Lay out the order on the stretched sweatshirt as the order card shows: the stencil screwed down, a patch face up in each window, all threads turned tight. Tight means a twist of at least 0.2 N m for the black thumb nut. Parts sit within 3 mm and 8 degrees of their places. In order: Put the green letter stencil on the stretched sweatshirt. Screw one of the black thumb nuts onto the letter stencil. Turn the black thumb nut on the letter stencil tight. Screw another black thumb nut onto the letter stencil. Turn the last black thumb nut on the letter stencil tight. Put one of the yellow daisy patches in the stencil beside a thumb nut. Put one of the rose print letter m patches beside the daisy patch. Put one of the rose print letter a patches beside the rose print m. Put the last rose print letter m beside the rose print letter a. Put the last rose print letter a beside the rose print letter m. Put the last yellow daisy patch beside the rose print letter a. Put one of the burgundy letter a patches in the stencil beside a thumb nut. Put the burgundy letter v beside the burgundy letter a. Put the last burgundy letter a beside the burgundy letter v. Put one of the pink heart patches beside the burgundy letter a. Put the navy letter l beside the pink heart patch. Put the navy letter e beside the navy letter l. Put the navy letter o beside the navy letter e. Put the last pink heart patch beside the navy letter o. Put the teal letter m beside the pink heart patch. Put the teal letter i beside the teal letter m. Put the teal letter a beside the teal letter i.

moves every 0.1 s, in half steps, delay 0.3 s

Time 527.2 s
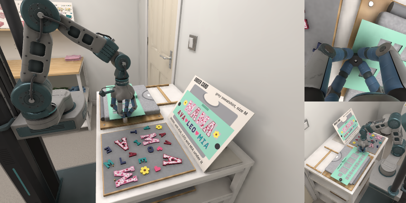C530 R469612415500600500528500596020t500482657i520500657m500521657r481500657e417505387

R504496502500622500500
R504496502500622500500
R504498502500620500500
R504496502500620497500i485499492r515499492
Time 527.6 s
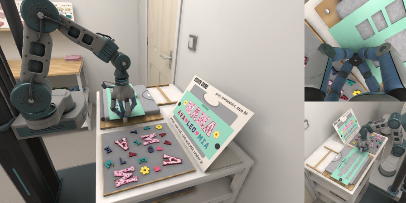C530 R468612415500600500592500540020t500481657i520500656m500520657r481500657e416505388

R504496502500622497500i485499493r515499492e493506501
R504496499501622499500i485499493r515499492
R504496499501620499500i485499493r516499492
R504498499500620500500i485498492r516498492
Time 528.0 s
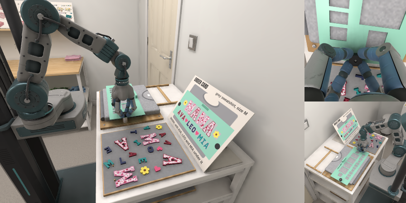C530 R468612415500600500589500455020t500481657i520500656m500520657r481500657e416505388

R504496499500622500500i485498492r516498492e494506503
R504496499500622500500i485498492r516498492
R501496499500622497500i486498493r516498492
R501496499499620499500i485498493r516498492
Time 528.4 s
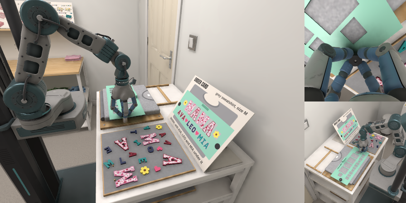C530 R469612415500600500532500405020t500481657i520500657m500520657r481500657e415506388

R501496499500594500500i485498493r516498492
R501496499500548500500i485498493r516498492
Ri485498493r516498492
Ri485498493r516498492
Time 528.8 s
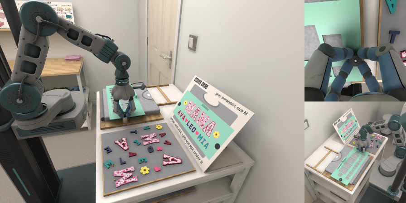C530 R469612415500600500438500422020t500482657i520500657m500521657r481500657e414507389

Ri485498493r516498492
Rt500507497i489498494m500489495r512498494
Rt500503499i496499498m500496498r504499498
R501498499501496499500t500499500i501500500m500501500r499500500
R501498499500488500500t500497500i503500500m500503500r497500500
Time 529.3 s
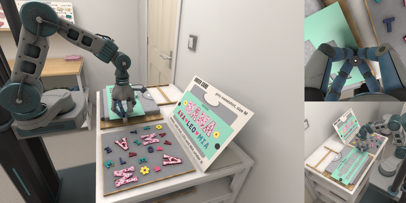C530 R469612415500600500423500437020t500482657i520500657m500521657r481500657e414507389

R500498500500474500500t500496500i504500500m500503500r497500500
R500498500500438500500e496502501
R499500499500400500500i501500500
R497500500500382500500
R501502501500380500500t500499500i501500500r499500500
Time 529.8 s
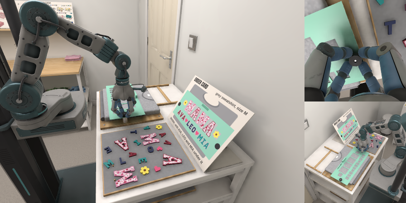C530 R469611415500600500429500430027t500479657i522500657m500524657r477500657e414507389

R500500500500380500500t500498500
R500500500500378500500
R500500500500378500500e500500500
R500500500500380500500
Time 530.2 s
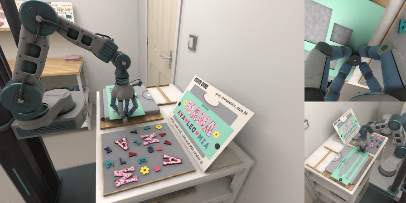C530 R469611415500600500500500400029t500477657i524500657m500525657r476500657e415507388

R500498500500380500500
R501500501500378500500
R500500500500378500500
R499500499500380500500
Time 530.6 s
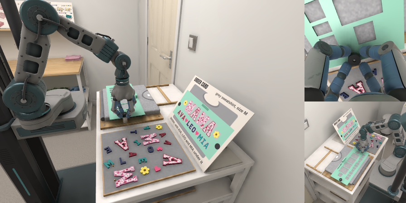C530 R469611415500600500577500437031t500475657i525500657m500525657r475500658e415506388

R500500500499380499500e501502501
R501500501499380499500
R499500501500380500500
R500500500499380501500
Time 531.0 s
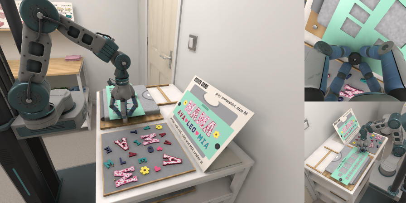C530 R469611415500600501598500520031t500475657i525500657m500525657r475500658e416505387

R501500499499378501500
R500500500500378500500
R500500500500380500500
R500500500499380499500e496502501
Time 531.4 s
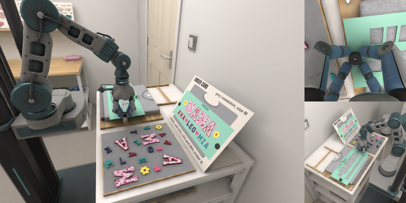C530 R469611415500600500547500589031t500475657i525500657m500525657r475500658e417504387

R499500501499380499500
R497500500500380500500
R501500501500378500500
R503500500500378500500
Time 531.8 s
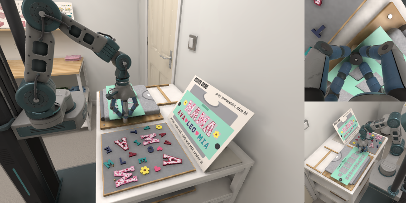C530 R469611415500600500461500592031t500475657i525500657m500525657r475500658e417504387

R499498499500380500500
R500500500500388500500
R500500500500428500500
hold
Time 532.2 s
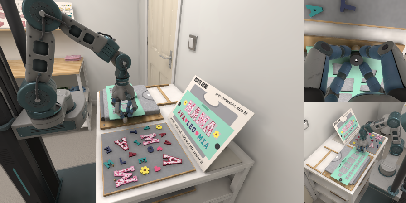C530 R469611415500600500404500527031t500475657i525500657m500525657r475500658e418503387

R500500500500496500500
R500500500
hold
Rt500504500i496500500m500495500r505500500
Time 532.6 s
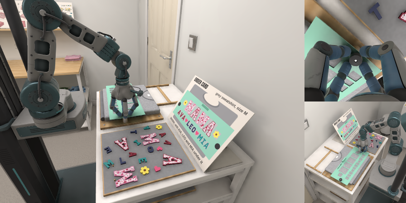C530 R469611415500600500403500474031t500475657i525500657m500525657r475500658e418503387

hold
R500500500500502500500t500504500i496500500m500495500r505500500
Rt500504501i496500501m500501500r500500499
R500500500500508500500t500505500i501500500r500500499
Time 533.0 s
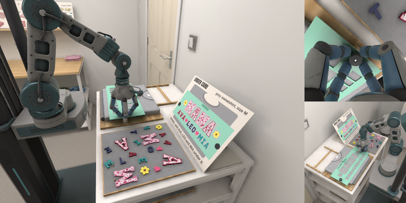C530 R469611415500600500404500474029t500476657i524500657m500524657r476500658e418503387

R500500500500516500500t500503498i495500497m500492497r508500497
R500500500500542500500t500506496i489500494m500484493r515500494
R500500500500582500500t500506496i488500494e494506500
R500500500500610500500i488500494
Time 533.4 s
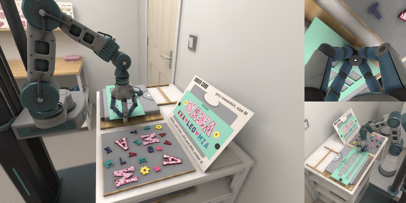C530 R469611415500600500403500476024t500480658i521500658m500524658r477500658e418503387

R500500500500620500500t500507496i486500493m500484492r514500493
R500500500500622500500t500509496i485500493m500482492r516500493
R500498500500622500500i484501492m500482491r516501492
R501498501500620500500
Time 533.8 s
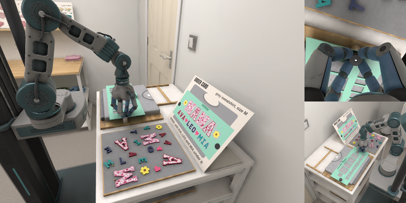C530 R469611415500600500404500528022t500481657i521500657m500522657r480500657e418504387

R501500501500620500500i484501492r516501492e494506503
R501498501500620500500
R501498501500622500500
R503500503500622500500
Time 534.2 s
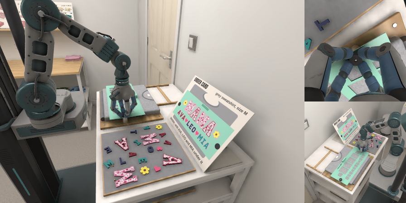C530 R469611415500600500452500588021t500481657i520500657m500521657r480500657e417504387

R503498503500620500500
R503498503500620500500
R503498503500620500500e493506501
R504498502501622499500
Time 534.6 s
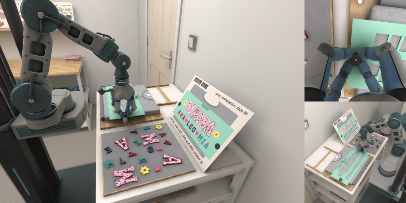C530 R469611415500600500547500588021t500481657i520500657m500521657r480500657e417504388

R504498502501622499500
R504498502501620499500
R504498502501620499500
R504498502501622499500
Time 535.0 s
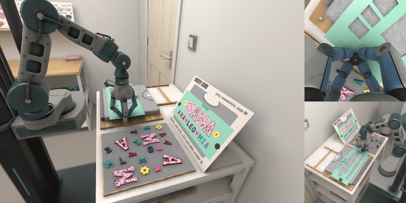C530 R468611415500600499598500519021t500481657i520500657m500521657r480500657e416505388

R506498500500622500500e494508503
R504498499500622500500
R503498500500622497500
R504498499501620499500
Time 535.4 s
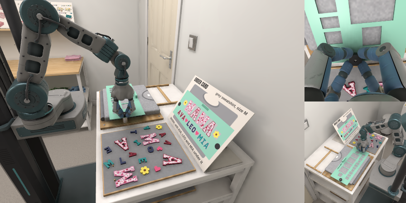C530 R468611415500600500584500445021t500481657i520500657m500521657r480500657e416505388

R504498499501620499500
R503498500500622500500e494506503
R501498499500622500500
R501498499499594499500
